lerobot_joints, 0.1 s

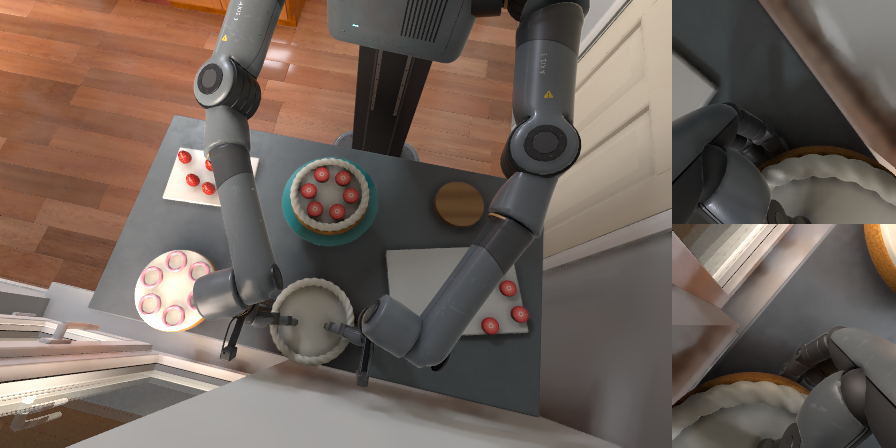R joints 65 22 -56 46 75 -79 115, 702 -74 858, -7 74 -67, 6 -67 -74, 42, tips 17 17 123, 26 77 125, 6 75 124, -15 77 121. L joints 75 29 -88 36 -71 66 -68, 687 50 859, 7 -74 -67, 6 -67 74, 44, tips 17 -16 123, 26 -78 125, 6 -75 125, -15 -78 121. Torso joints 672. Base. Camera 710 49 1614, -31 -9 -95, -27 96 0
{"right_j1.pos": 65.2, "right_j2.pos": 22.1, "right_j3.pos": -55.6, "right_j4.pos": 45.8, "right_j5.pos": 74.9, "right_j6.pos": -79.4, "right_j7.pos": 115.0, "right_grip.pos": 44, "right_thumb_x.pos": 17.0, "right_thumb_y.pos": 17.0, "right_thumb_z.pos": 123.4, "right_index_x.pos": 26.3, "right_index_y.pos": 77.0, "right_index_z.pos": 124.5, "right_middle_x.pos": 5.6, "right_middle_y.pos": 74.8, "right_middle_z.pos": 124.4, "right_ring_x.pos": -15.3, "right_ring_y.pos": 77.2, "right_ring_z.pos": 120.8, "left_j1.pos": 74.9, "left_j2.pos": 28.7, "left_j3.pos": -88.2, "left_j4.pos": 36.4, "left_j5.pos": -70.9, "left_j6.pos": 66.2, "left_j7.pos": -67.7, "left_grip.pos": 46, "left_thumb_x.pos": 16.8, "left_thumb_y.pos": -16.0, "left_thumb_z.pos": 123.3, "left_index_x.pos": 26.4, "left_index_y.pos": -78.2, "left_index_z.pos": 125.0, "left_middle_x.pos": 5.6, "left_middle_y.pos": -75.3, "left_middle_z.pos": 124.5, "left_ring_x.pos": -15.3, "left_ring_y.pos": -77.9, "left_ring_z.pos": 121.3, "t1.pos": 671.5, "forward.pos": 0.0, "left.pos": 0.0, "turn_left.pos": 0.0}

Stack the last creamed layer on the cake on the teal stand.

{"right_j1.pos": 65.1, "right_j2.pos": 22.3, "right_j3.pos": -55.5, "right_j4.pos": 46.4, "right_j5.pos": 74.9, "right_j6.pos": -79.4, "right_j7.pos": 115.3, "right_grip.pos": 43, "right_thumb_x.pos": 17.0, "right_thumb_y.pos": 19.8, "right_thumb_z.pos": 123.4, "right_index_x.pos": 26.4, "right_index_y.pos": 79.6, "right_index_z.pos": 124.4, "right_middle_x.pos": 5.6, "right_middle_y.pos": 76.3, "right_middle_z.pos": 124.4, "right_ring_x.pos": -15.5, "right_ring_y.pos": 80.0, "right_ring_z.pos": 120.7, "left_j1.pos": 74.9, "left_j2.pos": 28.7, "left_j3.pos": -88.1, "left_j4.pos": 36.4, "left_j5.pos": -70.9, "left_j6.pos": 66.2, "left_j7.pos": -67.7, "left_grip.pos": 41, "left_thumb_x.pos": 16.8, "left_thumb_y.pos": -20.0, "left_thumb_z.pos": 123.3, "left_index_x.pos": 26.5, "left_index_y.pos": -78.7, "left_index_z.pos": 125.0, "left_middle_x.pos": 5.6, "left_middle_y.pos": -71.6, "left_middle_z.pos": 124.5, "left_ring_x.pos": -15.5, "left_ring_y.pos": -79.6, "left_ring_z.pos": 120.8, "t1.pos": 671.7, "forward.pos": 0.0, "left.pos": 0.0, "turn_left.pos": 0.0}
